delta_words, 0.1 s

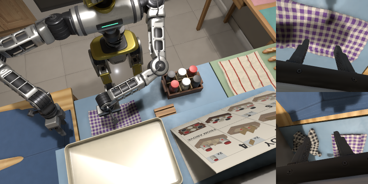R -392 847 178, 10 94 -33, -26 34 90, 54. L -180 949 274, 0 100 0, -96 0 -28, 58. Base. Camera 1849, -4 92 39, 100 4 0

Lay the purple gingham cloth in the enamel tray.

L down 26 near 1 cw 1
